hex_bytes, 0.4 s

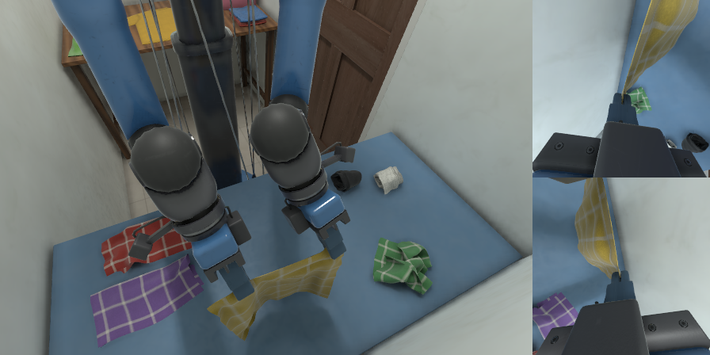R -27 416 108, 37 83 -41, 33 -53 -78, 2. L 124 416 172, 46 82 -35, -34 53 78, 2. Base. Camera 1444, 2 79 61, 100 -2 0

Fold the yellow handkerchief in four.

8187BF8548087F77DEFFF7F4846851801814807FFF800800800
